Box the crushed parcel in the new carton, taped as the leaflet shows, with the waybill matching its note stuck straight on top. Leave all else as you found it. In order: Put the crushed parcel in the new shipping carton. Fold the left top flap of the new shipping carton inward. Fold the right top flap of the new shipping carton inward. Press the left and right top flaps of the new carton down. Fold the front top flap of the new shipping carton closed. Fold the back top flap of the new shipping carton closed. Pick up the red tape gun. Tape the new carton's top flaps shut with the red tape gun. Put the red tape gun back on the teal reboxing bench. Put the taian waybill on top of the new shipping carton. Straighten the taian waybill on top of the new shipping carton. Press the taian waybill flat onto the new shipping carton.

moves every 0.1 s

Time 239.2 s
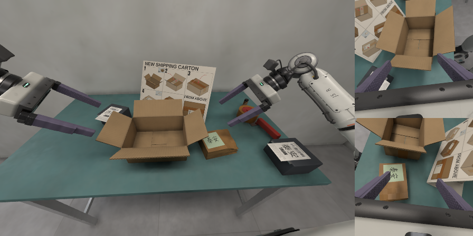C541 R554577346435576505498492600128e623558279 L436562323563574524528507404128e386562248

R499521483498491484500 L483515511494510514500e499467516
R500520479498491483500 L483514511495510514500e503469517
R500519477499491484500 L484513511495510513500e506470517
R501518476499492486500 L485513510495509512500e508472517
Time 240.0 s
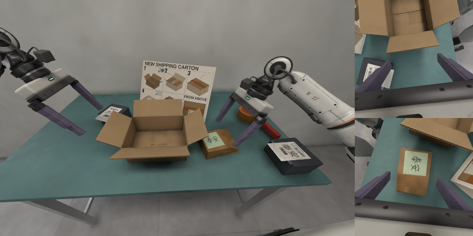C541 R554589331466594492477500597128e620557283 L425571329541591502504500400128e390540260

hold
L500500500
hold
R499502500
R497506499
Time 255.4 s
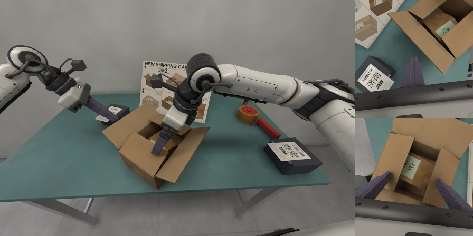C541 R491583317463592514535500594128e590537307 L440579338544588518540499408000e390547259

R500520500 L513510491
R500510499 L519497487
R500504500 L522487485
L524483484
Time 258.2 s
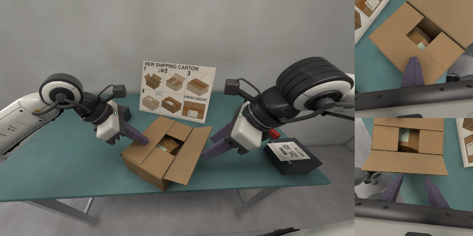C540 R529579304465591523554500584060e625536282 L474585316544588520541500409000e391554259

R479509513e483501521
R478490515
R476482517
R475484517
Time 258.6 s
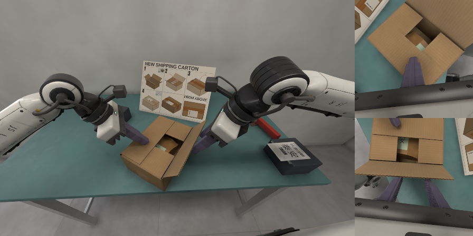C541 R519578309465591522554500584060e616535292 L475585315544588519540500409000e391554259

R474488518
R473493519
R472500519
R472507519
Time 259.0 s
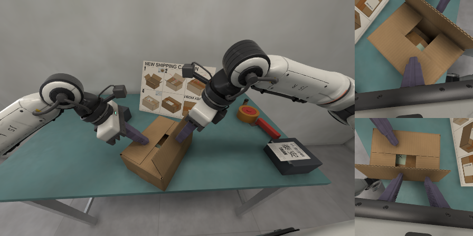C541 R508575317466591522554500584060e604533301 L475585315544588519540500409000e391554259

R473512518
R473513518
R475515517
R479517515
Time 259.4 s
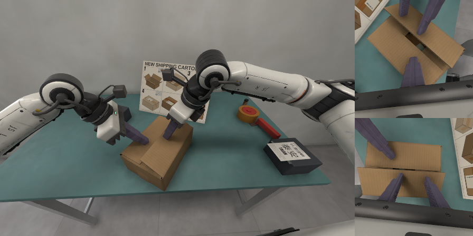C541 R497580324466591522554500584060e593536306 L475585316544588519540500409000e391554259

R487516510
R494514505
R499510502
hold
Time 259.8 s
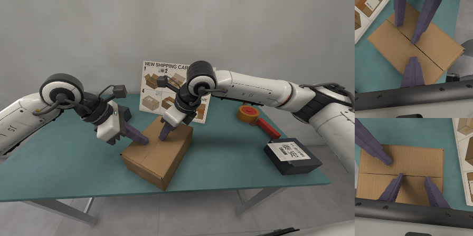C541 R493585326465591522554500584060e590539307 L475585316544588519540500409000e391554258

hold
hold
R501495501 L501500500
R500486501 L501492500
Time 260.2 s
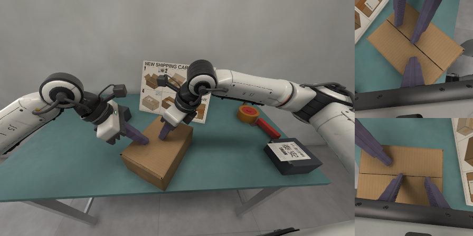C541 R493584326465591523554500584060e590538307 L475585315544588519540499408000e391554259

R500472501 L500479500
R503462501 L500467501500500500540
R514460503499502500500 L502460507500500499540
R528465507498505499500 L506459516500500498540
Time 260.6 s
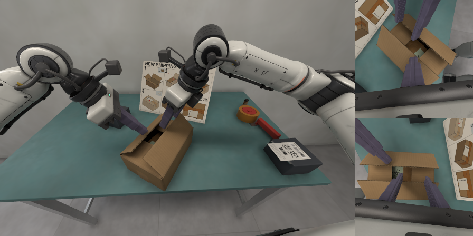C541 R498568327466591523556501583060e591531307 L476570317545587519540499408000e393548262

R542479512497508497500e523486489 L512469529501500497540
R550493514495509496500 L516481540502500496540
R554501515494510497500 L518489546503501495540
R554504514495510497500 L518492546503500494540
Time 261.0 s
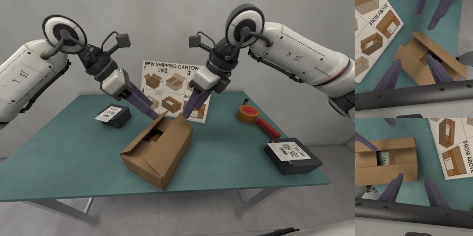C541 R519564334473594520567504574060e603528301 L483561334551584520539498408081e403542271

R554507514495509496500 L516494543503500495529
R553510514495509496500 L514495537503500496500
R553513514495510496500 L510497527503500497500
R552515514495510496500 L506498517502499498500
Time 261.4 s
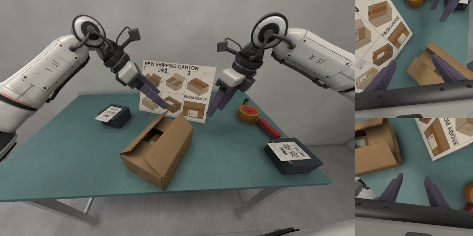C541 R543569340480597516577505563060e614531293 L488559348555580522538499408100e413539277

R551515514495509496500 L502499508
R552515513495509496500
R552515513495509496500
R552515514496509496500e511499487
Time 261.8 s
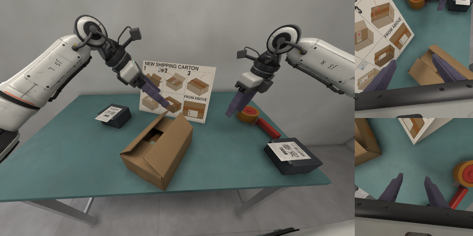C541 R566576346487599510586506551060e621533286 L489559349556580523539499408100e414539278

R552516514496509496500
R552514513495510496500
R551515513495510496500
R551515514496509496500
